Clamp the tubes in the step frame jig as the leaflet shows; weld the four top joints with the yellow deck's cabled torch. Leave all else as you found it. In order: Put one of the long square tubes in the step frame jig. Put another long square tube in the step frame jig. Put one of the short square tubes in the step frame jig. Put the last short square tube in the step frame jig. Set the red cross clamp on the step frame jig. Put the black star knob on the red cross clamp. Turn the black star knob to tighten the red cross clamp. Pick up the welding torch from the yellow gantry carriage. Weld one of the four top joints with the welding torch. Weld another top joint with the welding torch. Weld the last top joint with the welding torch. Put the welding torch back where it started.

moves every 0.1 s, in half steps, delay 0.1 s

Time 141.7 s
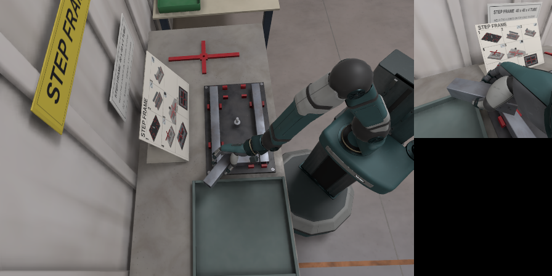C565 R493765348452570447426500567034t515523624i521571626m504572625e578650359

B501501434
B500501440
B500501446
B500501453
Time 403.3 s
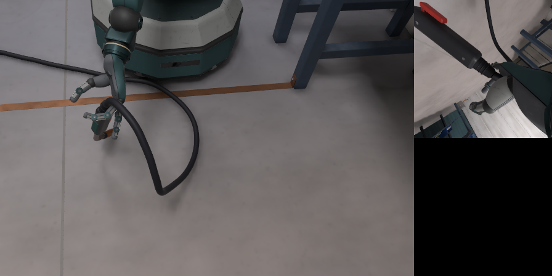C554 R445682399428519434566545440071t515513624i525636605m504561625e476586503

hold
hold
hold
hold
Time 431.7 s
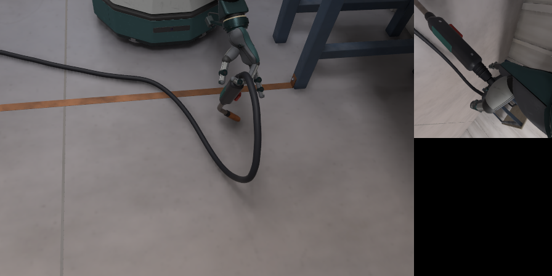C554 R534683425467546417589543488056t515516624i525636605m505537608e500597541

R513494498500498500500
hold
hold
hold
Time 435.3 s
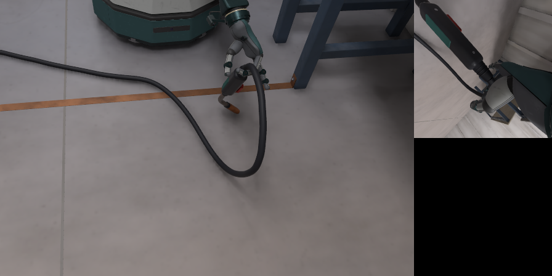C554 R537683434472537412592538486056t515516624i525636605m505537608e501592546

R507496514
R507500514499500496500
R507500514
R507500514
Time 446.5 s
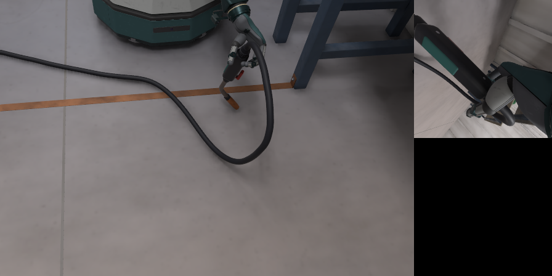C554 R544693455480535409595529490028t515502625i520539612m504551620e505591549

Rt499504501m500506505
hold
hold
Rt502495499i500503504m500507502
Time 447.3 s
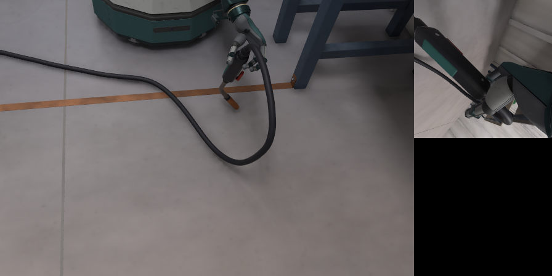C554 R544693455480535409595529490042t518498624i521547620m504562625e505591549

Ri500495496
Ri499494496
Rt501500500i499496497
Rt501500500i499500500
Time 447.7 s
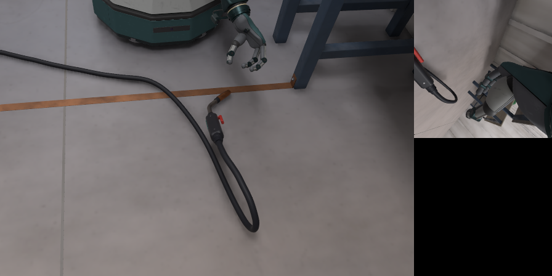C554 R544693455480536409595529490039t515498624i520541616m504562625e505591549

Rt500501500i500502501
R500500500t499500500i500502502
hold
hold
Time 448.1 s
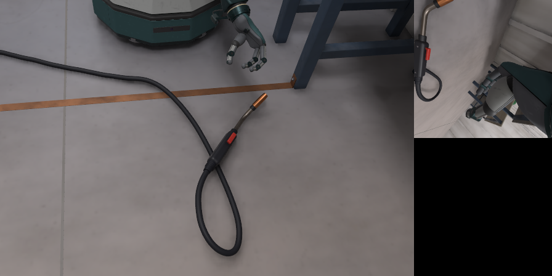C554 R544693455480536409595529490040t515498624i520543618m504562625e505591549

hold
hold
hold
hold
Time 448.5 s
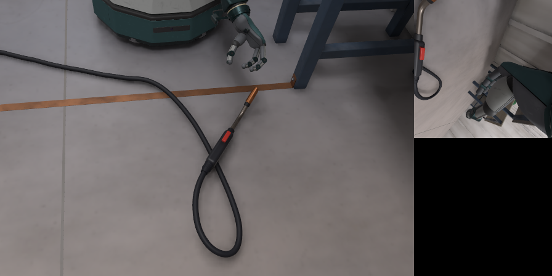C554 R544693455480536409595529490040t515498624i520543618m504562625e505591549

R499504503
R499510503
R501512504497500499500
R501512504
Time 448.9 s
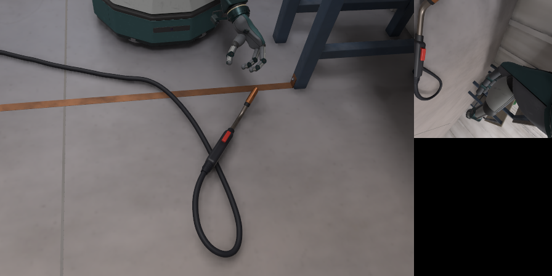C554 R544695456480535408595529490040t515498624i520543618m504562625e505591549

R501512504
R501510504498498501500
R501510504
R502512503
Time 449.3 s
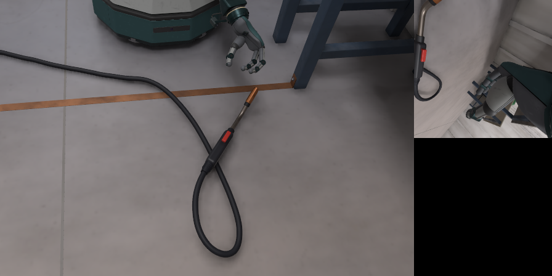C554 R544697457480534408595529491040t515498624i520543618m504562625e506593548

R502512503
R501512504
R501512504
R501512504
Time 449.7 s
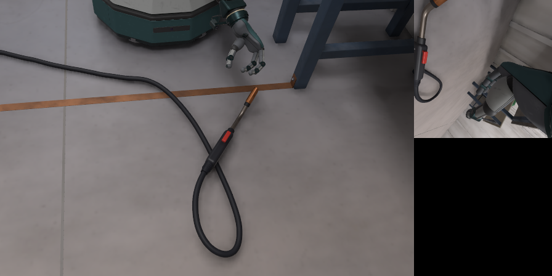C554 R545700457481534408595529491040t515498624i520543618m504562625e507594547

R502510503
R502510503
R502510503
R501510504498498501500
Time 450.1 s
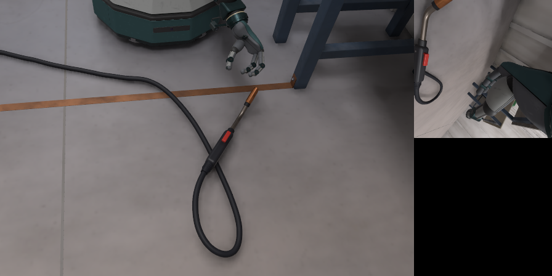C554 R545702458481534408595529491040t515498624i520543618m504562625e508595546

hold
R501502502500500500500
R500500500
hold
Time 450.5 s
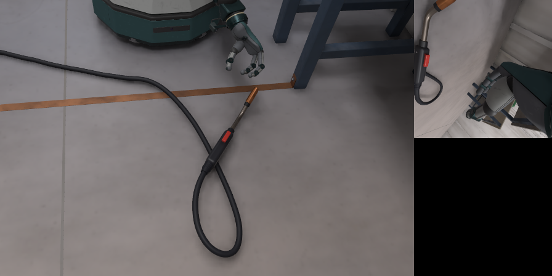C554 R545703458481534408595529491040t515498624i520543618m504562625e508596545

hold
R498500501506502498500
R495500503513504498500
R492502506522508497500
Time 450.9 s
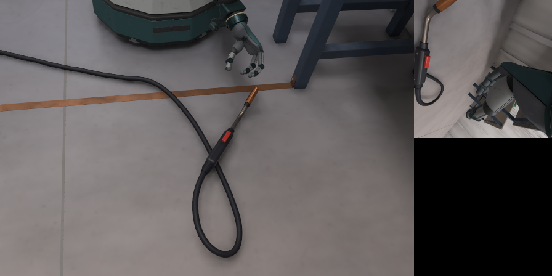C554 R545703459480538409595529491040t515498624i520543618m504562625e508595546

R490504510528512495500
R490504510531514496500
R488502508532514497500
R488504508535516498500
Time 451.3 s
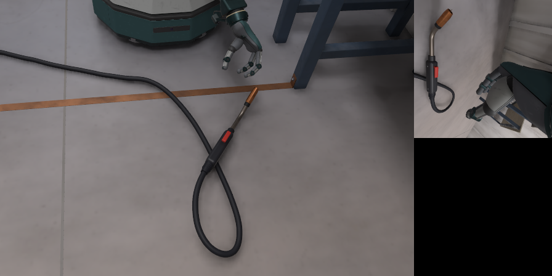C554 R542705461474556422595529489040t515498624i520543618m504562625e506592548

R488504508535518498500
R490504510533518499500
R488504508532520497500
R488506508530520499500
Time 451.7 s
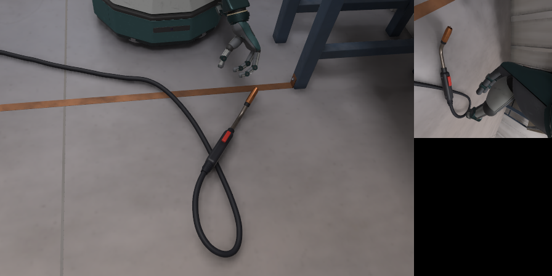C554 R539707464464575444593531482040t515498624i520543618m504562625e504591549

R488506508532520500500
R488506508533522502500
R487506506531522503500
R487506506530522501500
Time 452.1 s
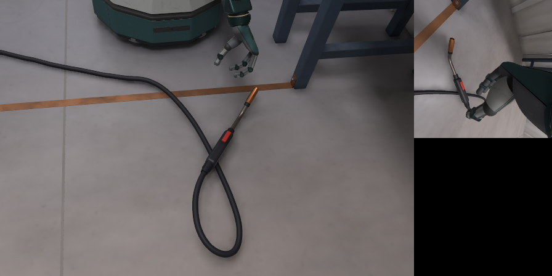C554 R537708466457583465590537477040t515498624i520543618m504562625e504593546

R490508507528524502500
R490508507529524504500
R487508506528524505500
R487508506528524505500
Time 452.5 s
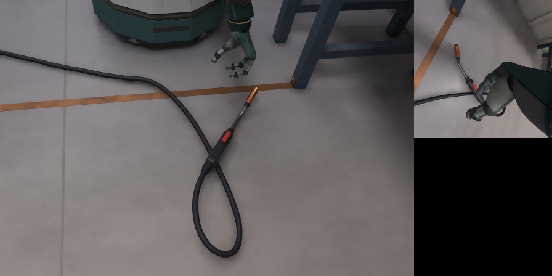C554 R534710469450587494583546469040t515498624i520543618m504562625e505597543

R487510506526524506500
R487510506526524506500
R489508505524522508500
R492506503518516505500
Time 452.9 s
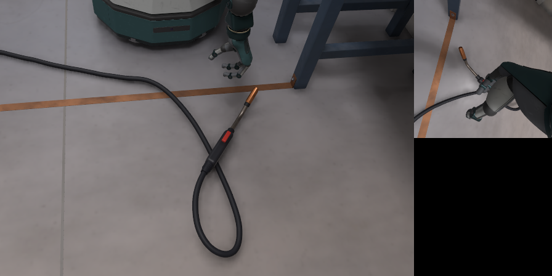C554 R531712471447583518575556465040t515498624i520543618m504562625e506604538

R495504503511510505500
R497502502506506501500
hold
R500500500500500500500
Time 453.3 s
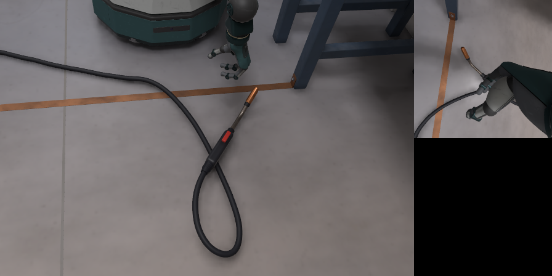C554 R530712471447581523573558464040t515498624i520543618m504562625e506607536

hold
hold
hold
hold
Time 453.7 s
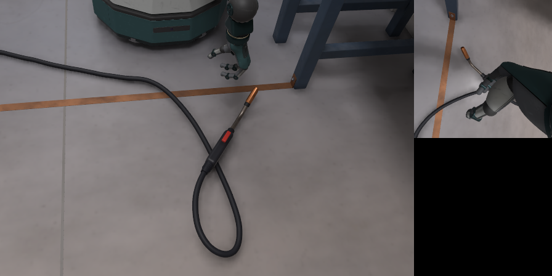C554 R531712471446581522573558465040t515498624i520543618m504562625e506607536

R501500502
hold
hold
Rt500505500i501504501m500503500
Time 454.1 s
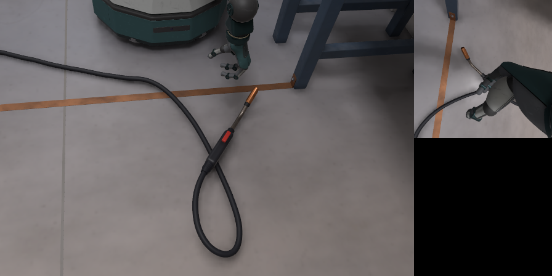C554 R531712472446581522573558465040t515498624i520543618m504562625e506607536

Rt500505501i501542508m500522500
Rt500493501i501550509m500532501
Rt501490500i500543504m500535499
Rt501491499i500524498m500522499
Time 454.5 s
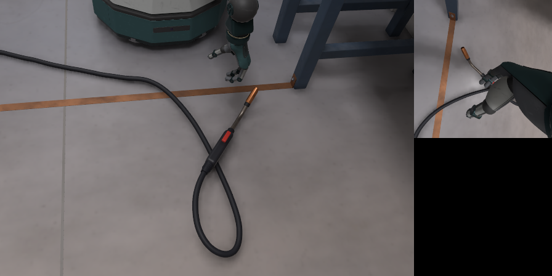C554 R531712472446581522573558465084t515494625i521592627m504594626e506607536

Rt500493498m500512499
Rt500495499i500507498m500505500
Ri500504499
Ri500503499
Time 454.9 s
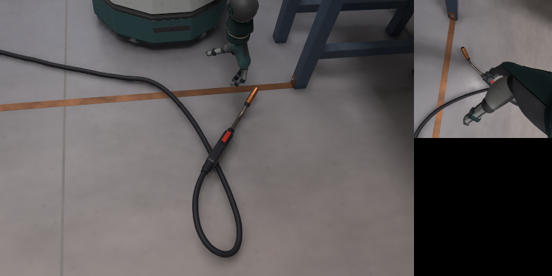C554 R531712472446581522573558465096t515488623i521604624m504606626e506607536

hold
R501510509496500498500
R503522522489498495500
R504538538480496492500
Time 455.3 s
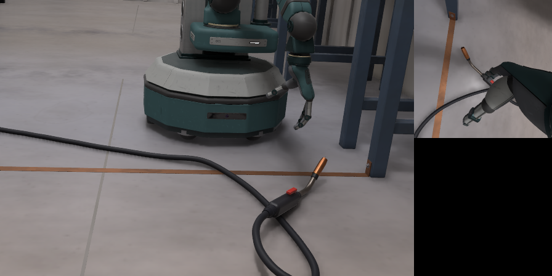C520 R565600604449583523572556459096t516488623i521606624m504606626e544490670

R510554553471494489500
R512566564467494487500
R511570570466494486500
R512570571466492486500
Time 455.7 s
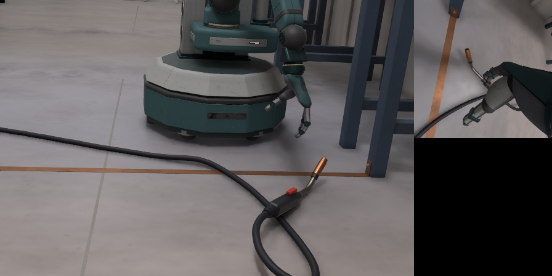C520 R567615618457590499579537451096t516487623i521606624m504606626e545484675

R513570569465492484500
R515572565465492484500
R517572561468492485500
R522568541477492487500
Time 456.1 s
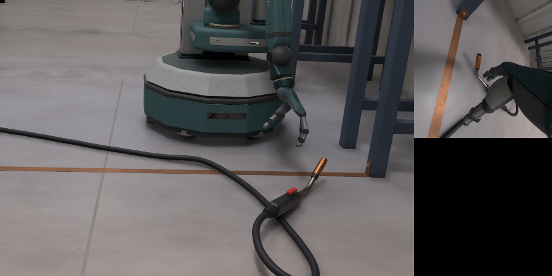C520 R571630630468592476585516449096t516487623i521606624m504606626e551489674

R529562515488496491500
R534552494
R535542486502500496500
R535526483
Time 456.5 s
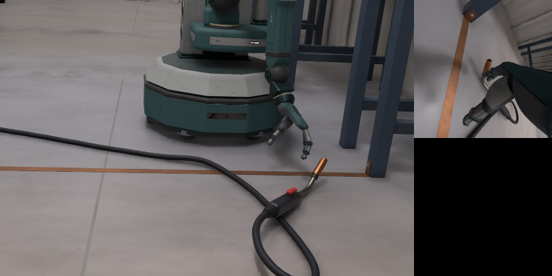C520 R577640628471592474586512450096t516487623i521606624m504606626e556500670

R532510483503500498500
R531500484
R528498484502500499500
R528500484502500499500
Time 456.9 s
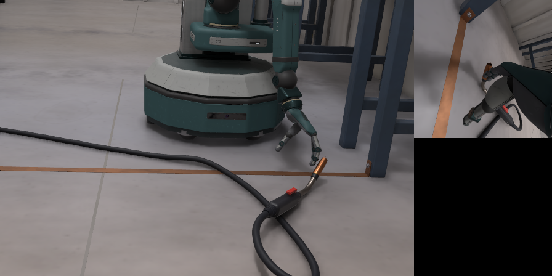C520 R582641625472593475586512450096t516487623i521606624m504606626e559502670

R528500484503500498500
R529502485i500498501
R528506484502500499500
R528510484502500499500i499500500
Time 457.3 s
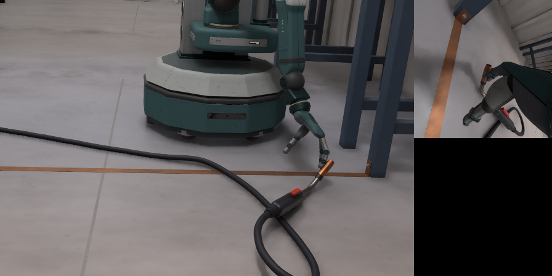C520 R588641622473593476586512450096t516488623i521603625m504606626e561504670

R526510485502502499500i500503499
R526512485502502499500
R525514486502500499500
R523506487502500499500
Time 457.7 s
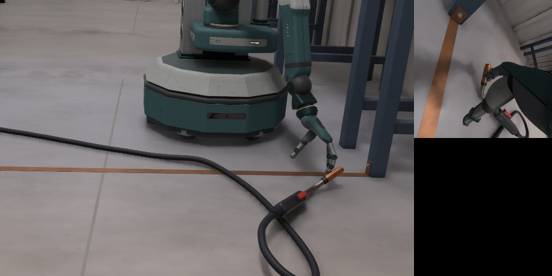C520 R593644619474594478586512450096t516488623i521606624m504606626e563508670

R518492491
R508474491
R498456491501502502500
R479444483504506502500
